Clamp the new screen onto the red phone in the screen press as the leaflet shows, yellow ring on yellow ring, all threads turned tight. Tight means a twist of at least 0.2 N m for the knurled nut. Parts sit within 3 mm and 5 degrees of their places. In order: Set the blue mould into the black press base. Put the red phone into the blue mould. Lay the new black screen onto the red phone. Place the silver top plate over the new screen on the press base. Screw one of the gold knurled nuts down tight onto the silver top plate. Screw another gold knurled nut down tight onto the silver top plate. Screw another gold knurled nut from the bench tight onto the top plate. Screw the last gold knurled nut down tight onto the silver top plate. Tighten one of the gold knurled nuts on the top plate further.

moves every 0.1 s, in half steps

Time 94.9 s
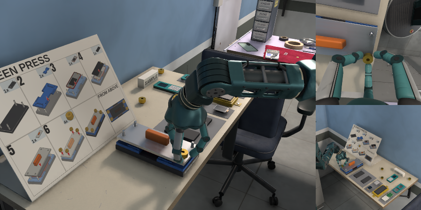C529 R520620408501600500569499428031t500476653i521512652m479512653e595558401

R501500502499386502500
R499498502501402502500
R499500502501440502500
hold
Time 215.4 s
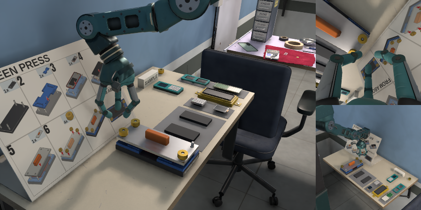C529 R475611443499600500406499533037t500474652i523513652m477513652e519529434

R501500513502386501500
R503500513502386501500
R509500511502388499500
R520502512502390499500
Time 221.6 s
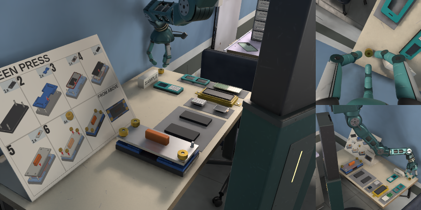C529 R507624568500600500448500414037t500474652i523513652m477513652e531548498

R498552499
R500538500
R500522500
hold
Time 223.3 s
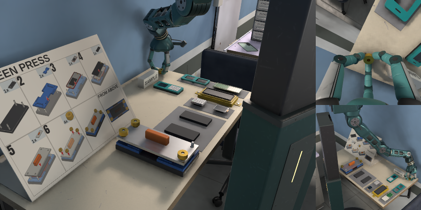C529 R507632568500600500448500414022t500481651i517510652m484509652e529545501

R500494500i488493494
R500470500502498501500
R501444498500494500500
R499424489500476500500
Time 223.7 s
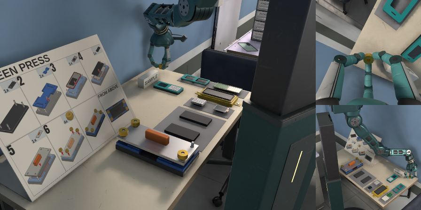C529 R507624567500600500451500413022t500481652i517510652m484509651e531548498

R498414479500456500500
R496426449500440500500
R490450412500428500500
R486478382500420500500
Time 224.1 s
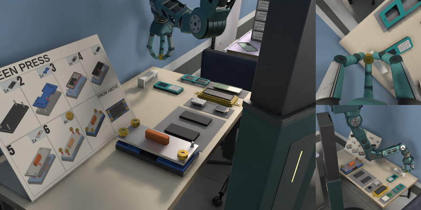C529 R506611558500600501486501401022t500481652i517510652m484509651e538557484

R485492369500418500500
R485498377498428499500
R486500396498446499500
R489502428498468501500
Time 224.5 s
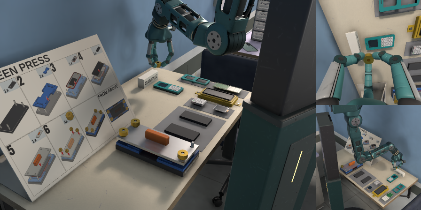C529 R503610533501600501535501406022t500481652i517510652m484509651e549563465

R495504465
hold
R500500500500500500500
R499500502
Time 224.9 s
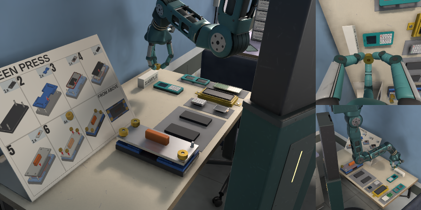C529 R503610529500600501541500409022t500481652i517510652m484509651e551563462

R500500500
B498500501
B492500502
B482500504
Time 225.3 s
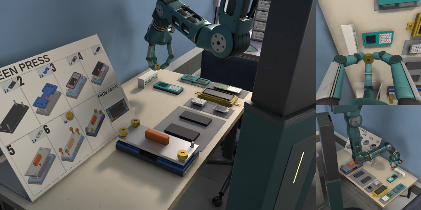C529 R503611527500600500541500409022t500481652i517510652m484509651e551563461

B471500507
B462500509
B454500511
B447499513
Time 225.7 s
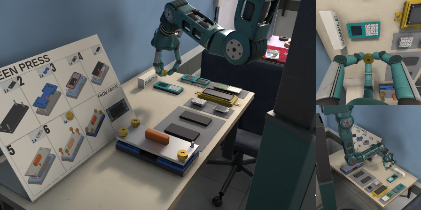C529 R510610512500600500544500410022t500481652i517510652m484509651e559563448

B440499515
B435499516
B431499516
B428499518
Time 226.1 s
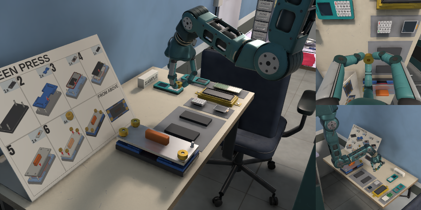C529 R522611487500600500548500412022t500481652i517510652m484509651e574563427

B427499518
B427499518
B429499518
B432499517
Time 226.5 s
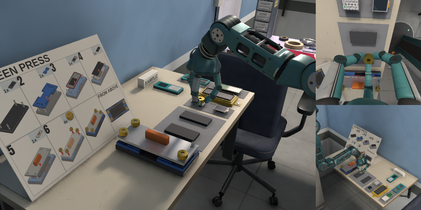C529 R538610460500600501552501415022t500481652i517510652m484509651e592563402

B437499516
B442499514
B449499512
B456499510
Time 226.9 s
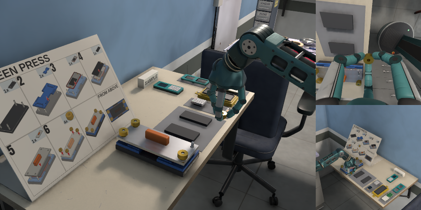C529 R550610439500600501556501417022t500481652i517510652m484509651e607563383

B465500508
B475500506
B485500504
B494500503
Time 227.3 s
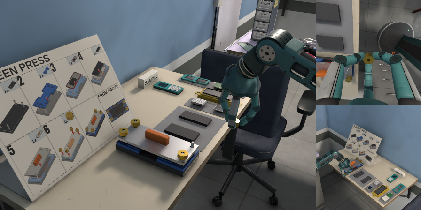C529 R556610431500600501557501418022t500481652i517510652m484509651e615563375

hold
hold
hold
hold
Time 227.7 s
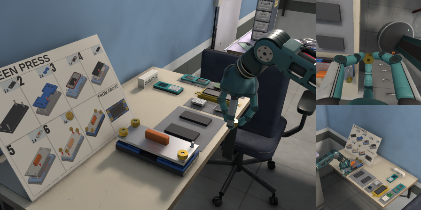C529 R555611432500600500557500418022t500481652i517510652m484509651e615563375

hold
hold
Ri488494495m512492494
hold
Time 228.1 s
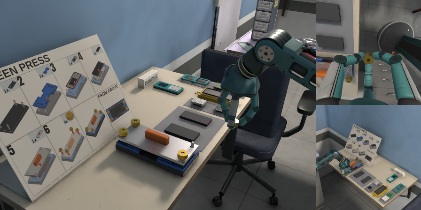C529 R555610432500600500557500418022t500481652i518510652m484509651e615563375

hold
R496500499
R472498488500494500500
R443498475500486500500
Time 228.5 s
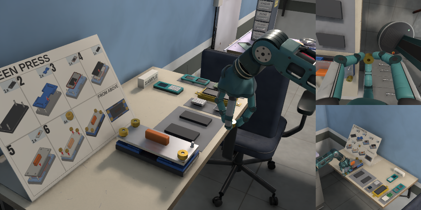C529 R552610430500600501559501419022t500481652i518510652m484509652e614563375

R414500467500476500500
R402502464500472500500
R408500466500472500500i487494494m512492494
R425500471500478500500i487494494m512492494
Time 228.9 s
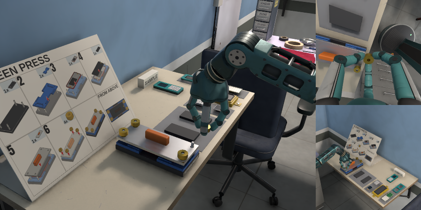C529 R533611423501600501573500432022t500481652i517510652m484509652e604561379

R450502478499486502500i488494494m512492494
R471504486i488494494m512492494
R487502494i487494494m512492494
Ri488494494m512492494
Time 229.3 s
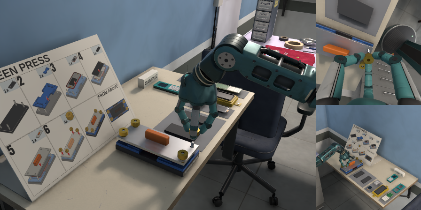C529 R527611421500600501576501435022t500481652i517510652m484509652e600560380

Ri488494494m512492493
Ri488494494m512492493
Ri488494494m512492493
Ri488494494m512492494
Ri487494494m512492494
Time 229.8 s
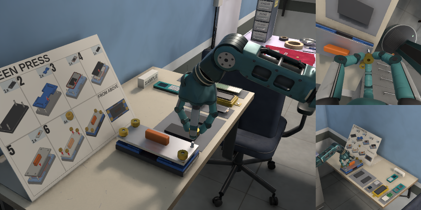C529 R527611421500600501576501435022t500481652i517510652m485509652e600560380

Ri487494494m512492494
Ri488494494m512492493
Ri488494494m512492493
Ri488494494m512492493
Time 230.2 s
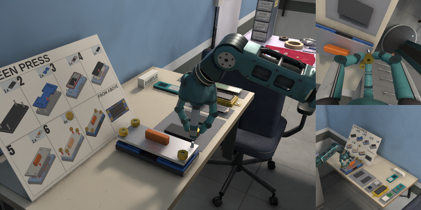C529 R527611421500600501576501435022t500481652i517510652m485509652e600560380

R500502500i487494494m512492493
R500514500i487494494m512492494
R498524499498500499500i487494494m512492494
R498524499i488494494m511492494
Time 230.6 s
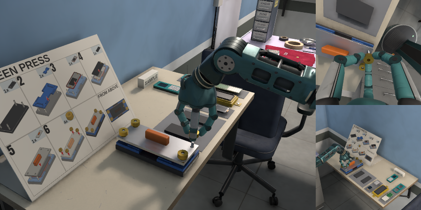C529 R527614421500600500576500435022t500481652i517510652m484509652e600560380

R498516499i488494494m512491493
R500512500i488494494m512491493
R502510501i488494494m512491493
R502510501i488494494m512491493
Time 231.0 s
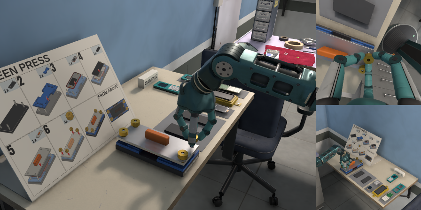C529 R527617421500600500576500435022t500481652i517510652m484509652e600560380

R500512500i488494494m512491493
R500514500i488494494m512491493
R500512500i488494494m512491493
Ri488494494m512491493
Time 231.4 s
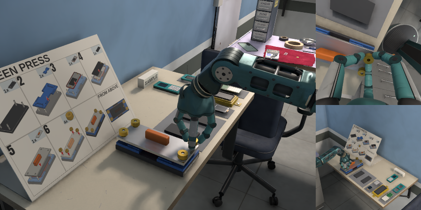C529 R527620420500600499576500435022t500481652i517510652m484509652e600560380

Ri488494494m512491493
Ri488494494m512491493
Ri488494494m512491493
Ri488494494m511491493
R500502500500506500500i489494495m511492494
R502502499500518500500t500508497i489495495m510492494
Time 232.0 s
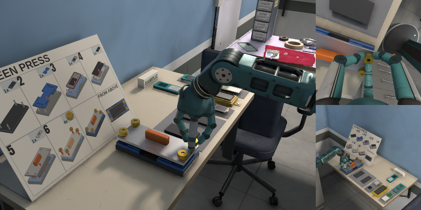C529 R527620420500600500574500433022t500481652i517510652m484509652e600560380

R502502499501552498500i490495495m510492494
R502502499501586498500m510492495
R502502499501610498500i490495496m509493495
R502502499500620500500i491495496m509493495
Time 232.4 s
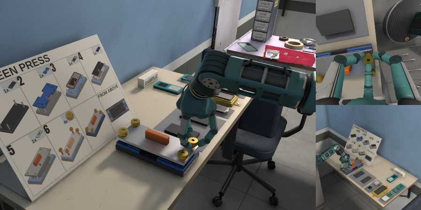C529 R527620421500600500521500402022t500481652i517510652m484509652e594558380

R502502499500624500500i491496496m509492495
R502502499498626499500i491496496m509492495
R502502499499626498500m509492495
R501502496499626498500m509492495
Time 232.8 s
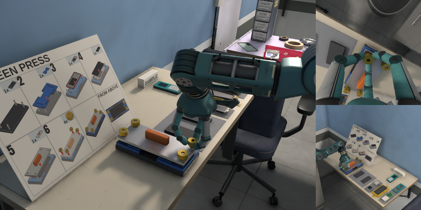C529 R527620421499600500437500422022t500481652i517510652m484509652e579551384

R501502496499626498500m509492495
R501502496498626499500t500508497i491496496m509492495
R501502496498624499500i491496496m509492495
R501502498498624499500i491496496m509492494
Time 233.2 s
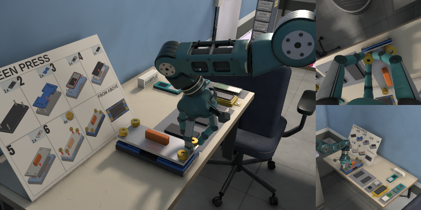C529 R527620421500600501401500489022t500481652i517510652m484509652e567540393

R501500498498626499500i491496496m509492494
R501500498498626499500i491496496m509492494
R501502498499626502500i491496496m510492495
R501500498499626502500i491496496m510492495
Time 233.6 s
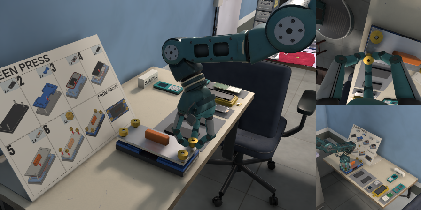C529 R527620421500600501437500578022t500481652i517510652m484509651e567536402

R501500498499626502500i491496496m510492495
R498502499499626502500i491496496m510491494
R498502499499626502500i491496496m510492495
R500500500499626502500i491496496m510492495
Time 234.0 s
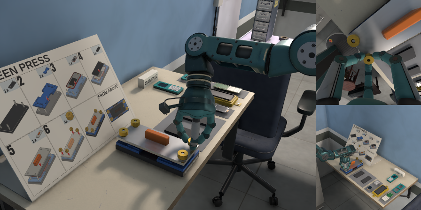C529 R527620420501600500521500598022t500481652i518510652m484509652e580547400

R500500500500626500500i491496496m510492495
R500500500502628501500i491496496m510492495
R500500500502628501500i490496496m510492495
R500500500502626501500i490496496m510492495
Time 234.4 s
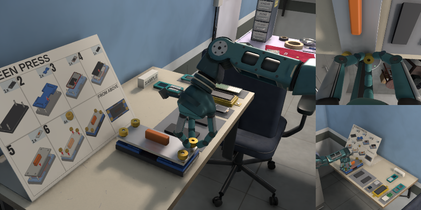C529 R527620420501600499590499544022t500481652i518510652m484509652e594556390

R500502500502620501500i490496496m509492495
R502500501504612501500i490496496m509492495
R500500500504590501500i490496496m509492495
R500500500504552501500t499508496i490496496m509493495
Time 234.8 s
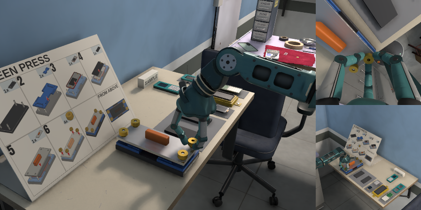C529 R527620420500600499597499475022t500481652i518510652m485509652e600560383

Ri490496496m509493495
Ri490496496m509493495
Ri490496496m509493495
R502500501502498501500t500506497i493497497m507494496
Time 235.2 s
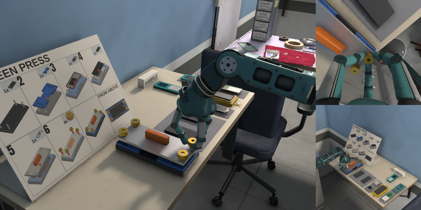C529 R527620420500600499596500472022t500481652i518510652m485509652e601560382

R502500501502494501500t500502499i498499499m502498499
R502500501500482500500t500499500i501500500m499500500
R502500501501448498500t500499500i501501500m499501500
R502500501501412498500t500498500i502501500m498501500
